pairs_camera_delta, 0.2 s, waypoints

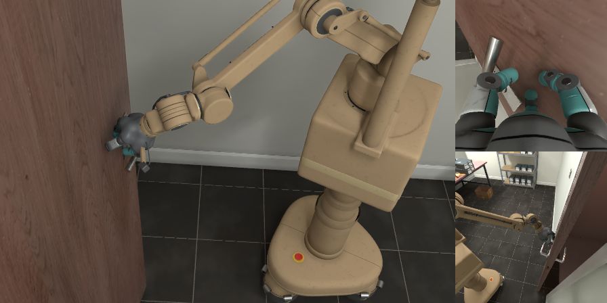R -287 -25 1457, -73 31 61, -65 -61 -46, 36, tips 0 -34 122, 22 13 120, -22 13 120. Camera 2272, 7 -64 -76

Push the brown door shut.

position x=-16 y=+11 z=+6 rotation rx=+0.7 ry=-2.2 rz=+0.5 grip=-4 thumb thumb_x=+0 thumb_y=+8 thumb_z=-2 index index_x=+0 index_y=+1 index_z=+0 middle middle_x=+0 middle_y=+1 middle_z=+0
